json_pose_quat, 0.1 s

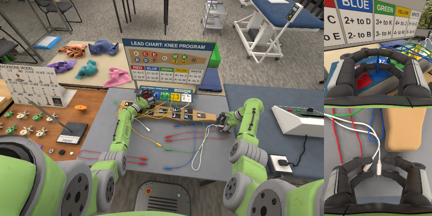R 542 -332 765, 1 34 -94, 100 -1 1, 19, tips 19 -18 130, 18 17 130, -18 18 130, -18 -17 130. L 699 142 874, 87 -50 0, -50 -87 0, 0, tips 18 6 131, 18 -4 131, -18 -10 130, -18 10 129. Base. Camera 105 8 1542, 57 6 -82, 11 -99 0
{"right": {"position": [0.542, -0.332, 0.765], "rotation": [0.118, -0.698, -0.695, -0.123], "gripper": 0.019, "thumb": [0.019, -0.018, 0.130], "index": [0.018, 0.017, 0.130], "middle": [-0.018, 0.018, 0.130], "ring": [-0.018, -0.017, 0.130]}, "left": {"position": [0.699, 0.142, 0.874], "rotation": [0.183, 0.682, -0.184, 0.684], "gripper": 0.000, "thumb": [0.018, 0.006, 0.131], "index": [0.018, -0.004, 0.131], "middle": [-0.018, -0.010, 0.130], "ring": [-0.018, 0.010, 0.129]}, "base": [0.000, 0.000, 0.000]}

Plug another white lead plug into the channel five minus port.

{"right": {"position": [0.541, -0.330, 0.762], "rotation": [0.121, -0.698, -0.694, -0.125], "index": [0.018, 0.018, 0.130], "middle": [-0.018, 0.018, 0.131], "ring": [-0.018, -0.019, 0.132]}, "left": {"rotation": [0.184, 0.683, -0.183, 0.683], "thumb": [0.018, -0.012, 0.116], "index": [0.018, 0.024, 0.107], "middle": [-0.018, 0.017, 0.109], "ring": [-0.018, -0.017, 0.109]}}
